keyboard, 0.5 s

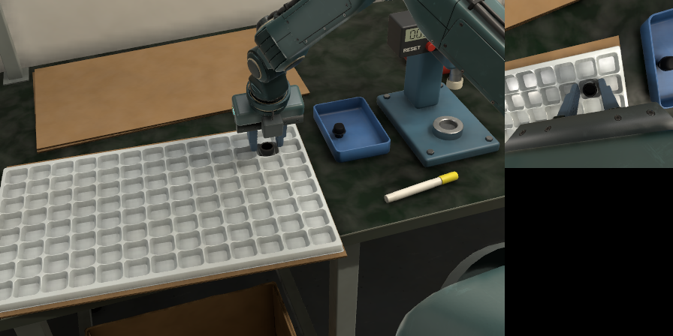R -22 712 929, -7 94 33, 98 0 20, 36. Camera 1525, -4 64 77, 100 6 0

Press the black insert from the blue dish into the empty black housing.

> d42 r36 w14 q1 x3
